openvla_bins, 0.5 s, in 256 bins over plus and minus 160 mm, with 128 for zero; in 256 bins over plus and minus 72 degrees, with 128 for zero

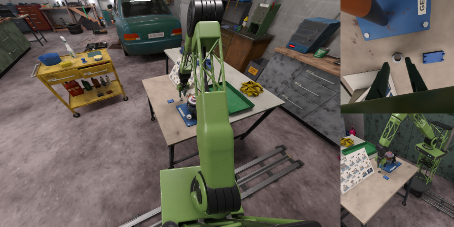R 117 -169 1112, 0 65 76, -89 34 -29, 39. Base. Camera 793, 0 -65 -76

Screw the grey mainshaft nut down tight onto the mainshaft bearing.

126 131 137 128 127 126 95 128 128 128
